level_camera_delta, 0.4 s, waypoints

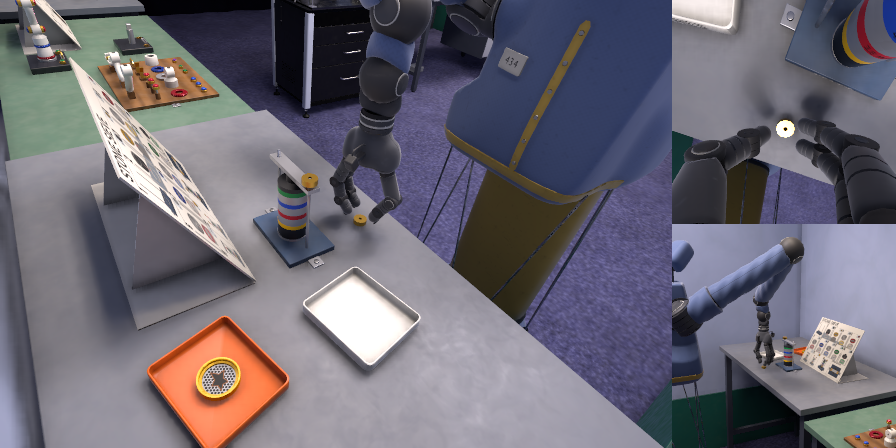R 95 482 622, 1 100 1, -80 0 60, 33, tips 0 -29 177, 15 27 178, -15 27 178. Base. Camera 1347, 5 65 76, 100 -8 0

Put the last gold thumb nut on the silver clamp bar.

R500523500500500500501t500500500i500500500m500499500 B500500500
